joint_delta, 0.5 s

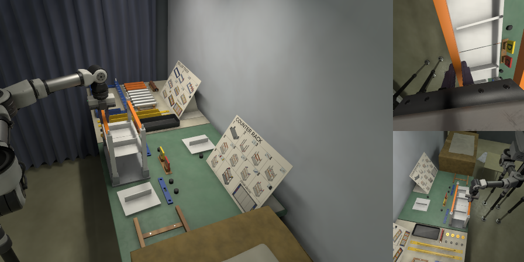R joints -101 103 90 82 77 92 -72, 538 501 261, 0 0 -100, 100 2 0, 15. Torso joints 680. Base. Camera 498 -611 908, 35 76 -55, 92 -38 6

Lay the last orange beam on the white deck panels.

R498500501506503496497512 B500500500
